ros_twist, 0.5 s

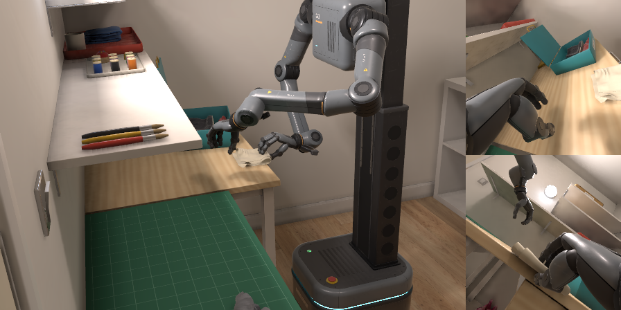R 361 -51 792, 85 8 -53, 53 6 85, 18, tips 17 28 124, 25 64 124, 6 62 125, -14 61 121. L 566 121 919, 12 -23 -97, -48 84 -26, 40, tips 17 -18 123, 26 -75 125, 6 -75 125, -15 -76 121. Base. Camera 957 1779 1581, -23 -90 -38, -96 27 -6

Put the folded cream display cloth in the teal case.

right_twist: {linear: {x: -0.004, y: -0.001, z: -0.003}, angular: {x: 0.00, y: 0.00, z: 0.00}}
right_gripper: {position: 0.003}
right_thumb: {thumb_x: 0.000, thumb_y: 0.013, thumb_z: 0.000}
right_index: {index_x: -0.001, index_y: -0.012, index_z: 0.000}
right_middle: {middle_x: 0.000, middle_y: -0.016, middle_z: 0.000}
right_ring: {ring_x: 0.001, ring_y: -0.015, ring_z: 0.000}
left_twist: {linear: {x: 0.000, y: 0.000, z: 0.000}, angular: {x: 0.00, y: 0.00, z: 0.00}}
left_gripper: {position: 0.040}
left_thumb: {thumb_x: 0.000, thumb_y: 0.000, thumb_z: 0.000}
left_index: {index_x: 0.000, index_y: 0.000, index_z: 0.000}
left_middle: {middle_x: 0.000, middle_y: 0.000, middle_z: 0.000}
left_ring: {ring_x: 0.000, ring_y: 0.000, ring_z: 0.000}
cmd_vel: {linear: {x: 0.000, y: 0.000}, angular: {z: 0.000}}
